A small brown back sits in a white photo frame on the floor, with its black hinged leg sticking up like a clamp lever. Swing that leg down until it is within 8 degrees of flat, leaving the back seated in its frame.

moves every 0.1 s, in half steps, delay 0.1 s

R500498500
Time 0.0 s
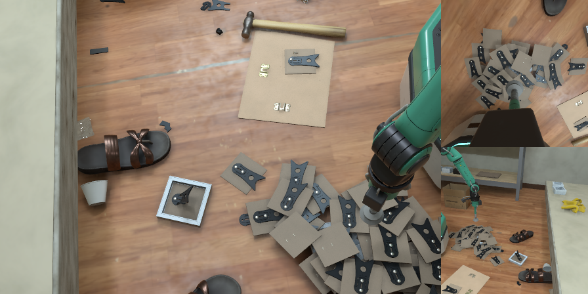C561 R551742339500600500420500560040e588607363

R489488504500500502500
R470470511499502506500
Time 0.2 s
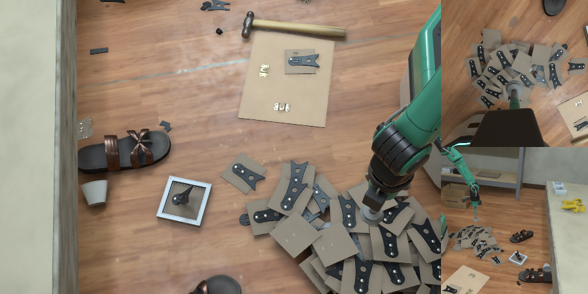C561 R550741340500600501420499561040e588606363

R448450518496502511500
R435434523496502513500
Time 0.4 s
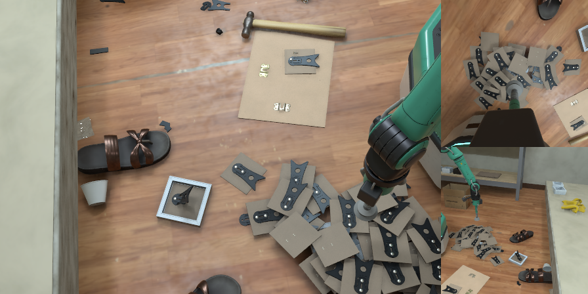C561 R544736342495600499421497561040e584600364

R429428526498504514500
R427428526498504514500
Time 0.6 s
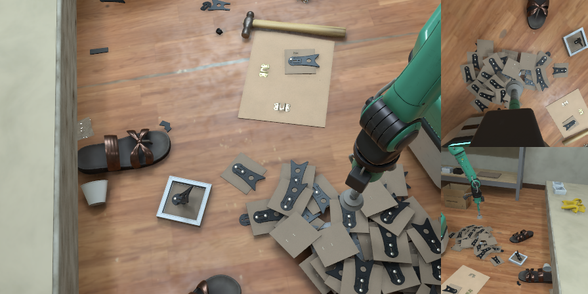C561 R536728344490599498422494562040e581592366

R427428526498504514500
R429428526497504516500
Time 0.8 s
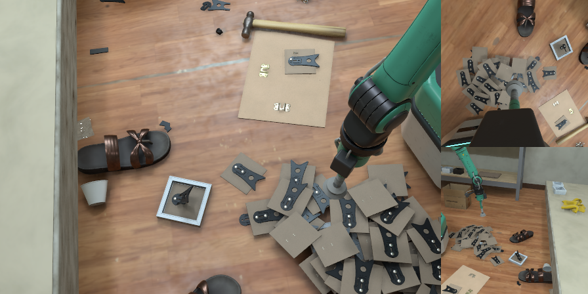C561 R528720347484599496423490564040e578585368

R429428526497504516500
R427426526495504515500
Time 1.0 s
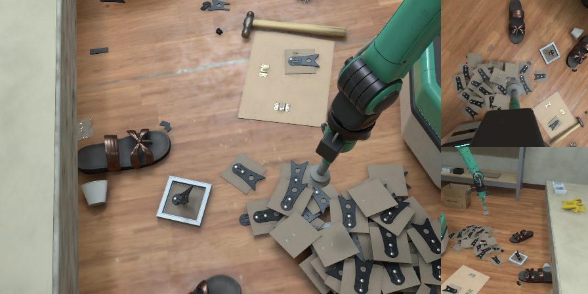C561 R522714349480598496425487565040e577582369

R427428524496504513500
R427426526498504514500
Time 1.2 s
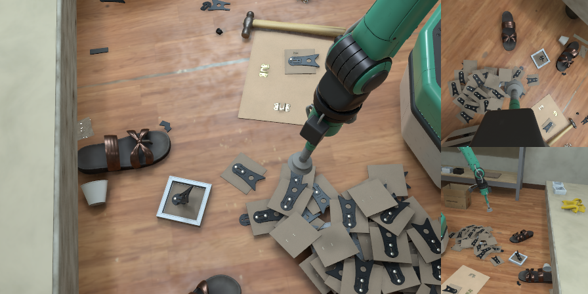C561 R512704353473596494427484566040e574574373

R427426526497504516500
R427426526497504516500
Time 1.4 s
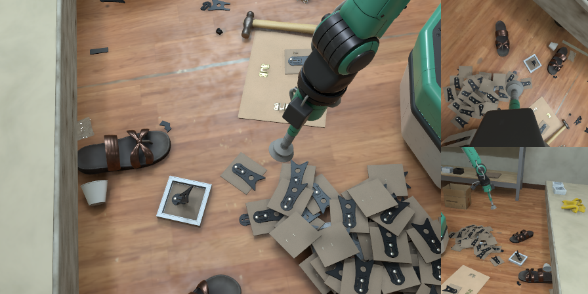C561 R504696355467594493429480567040e573569375

R427426526497504516500
R425426526497504516500
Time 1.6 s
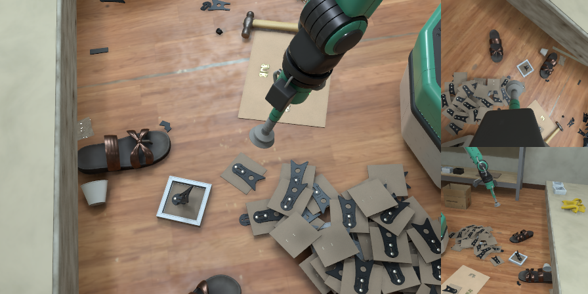C561 R496688358462592493431477569040e572565378

R427426526495504515500
R427426526495504515500
